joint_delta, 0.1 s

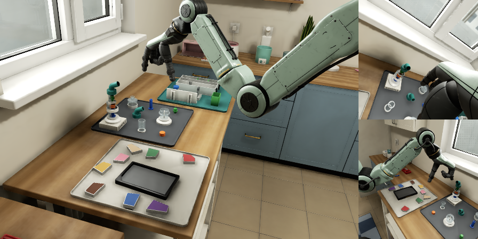R joints 5 30 103 3 -96 -4, 714 -29 1091, 0 0 -100, 100 0 0, 83, tips 20 -13 147, 20 125 148, 8 52 90, -14 48 83. Torso joints 731. Camera 12 751 1450, 53 -71 -46, -78 -63 6

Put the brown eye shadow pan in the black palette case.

R500500500500500500501t500500500i500500500m500500499r500500497
